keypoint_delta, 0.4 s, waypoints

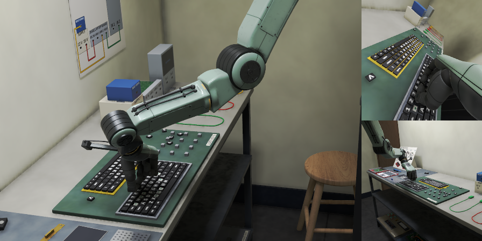R -164 743 1315, -1 100 0, 31 0 95, 3, tips 22 39 129, 24 68 131, 8 53 76, -13 50 68. Camera 782, -3 39 92, 100 7 0

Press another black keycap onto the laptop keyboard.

R512507497502499505503499496t501507497i501494497m500500500r500502499
